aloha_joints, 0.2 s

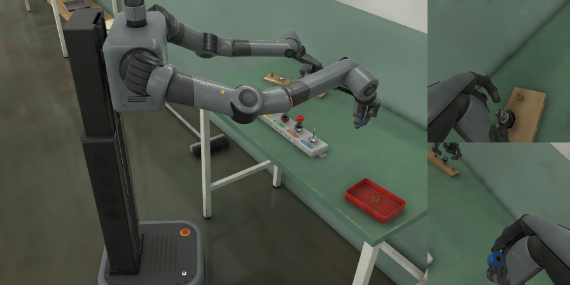R joints 68 26 -36 48 70 -66 -26, 771 -117 159, 0 1 -100, 68 74 1, 19, tips 17 26 123, 25 63 125, 6 60 124, -14 43 56. L joints 37 40 -22 64 37 -55 27, 731 393 46, 3 -9 -100, -98 -22 -1, 24, tips 18 -18 108, 26 -74 109, 6 -44 75, -13 -40 66. Torso joints 696. Base. Camera 247 -1312 946, 2 81 -58, 100 -4 -1
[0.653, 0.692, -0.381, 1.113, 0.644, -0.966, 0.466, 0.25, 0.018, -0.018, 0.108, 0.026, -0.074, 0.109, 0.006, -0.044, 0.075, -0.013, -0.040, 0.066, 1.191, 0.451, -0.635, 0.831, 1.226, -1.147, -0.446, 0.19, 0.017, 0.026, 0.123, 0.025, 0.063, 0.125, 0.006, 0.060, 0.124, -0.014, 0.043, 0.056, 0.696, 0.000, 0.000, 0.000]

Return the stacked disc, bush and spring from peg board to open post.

[0.650, 0.672, -0.392, 1.073, 0.635, -0.924, 0.460, 0.25, 0.018, -0.019, 0.108, 0.027, -0.075, 0.109, 0.006, -0.044, 0.075, -0.013, -0.040, 0.066, 1.190, 0.451, -0.635, 0.832, 1.226, -1.147, -0.446, 0.04, 0.018, 0.040, 0.120, 0.025, 0.055, 0.123, 0.006, 0.056, 0.123, -0.013, 0.043, 0.057, 0.696, 0.000, 0.000, 0.000]
